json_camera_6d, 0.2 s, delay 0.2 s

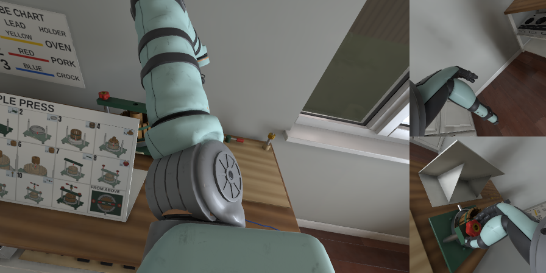R -144 -115 652, -17 77 61, -93 7 -35, 37, tips 13 15 104, 18 64 106, 3 64 105. L -391 448 -221, -16 77 62, 98 18 3, 81, tips 13 10 103, 18 -89 104, 3 -89 105. Base. Head -85 38. Camera 1344, 17 -77 -62
{"right": {"position": [-0.144, -0.115, 0.652], "rotation": [0.313, 0.635, -0.706, -0.934, 0.070, -0.352], "gripper": 0.037, "thumb": [0.013, 0.015, 0.104], "index": [0.018, 0.064, 0.106], "middle": [0.003, 0.064, 0.105]}, "left": {"position": [-0.391, 0.448, -0.221], "rotation": [0.089, -0.615, 0.784, 0.983, 0.182, 0.031], "gripper": 0.081, "thumb": [0.013, 0.010, 0.103], "index": [0.018, -0.089, 0.104], "middle": [0.003, -0.089, 0.105]}, "base": [0.000, 0.000, 0.000], "head": [-1.483, 0.663]}

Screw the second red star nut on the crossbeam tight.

{"right": {"position": [-0.145, -0.115, 0.651], "rotation": [0.324, 0.633, -0.703, -0.930, 0.075, -0.361], "gripper": 0.016, "thumb": [0.013, 0.015, 0.104], "index": [0.018, 0.061, 0.106], "middle": [0.003, 0.056, 0.105]}, "left": {"position": [-0.391, 0.449, -0.222], "rotation": [0.089, -0.615, 0.783, 0.983, 0.182, 0.032], "gripper": 0.081, "thumb": [0.013, 0.010, 0.103], "index": [0.018, -0.089, 0.104], "middle": [0.003, -0.089, 0.105]}, "base": [0.000, 0.000, 0.000], "head": [-1.482, 0.663]}
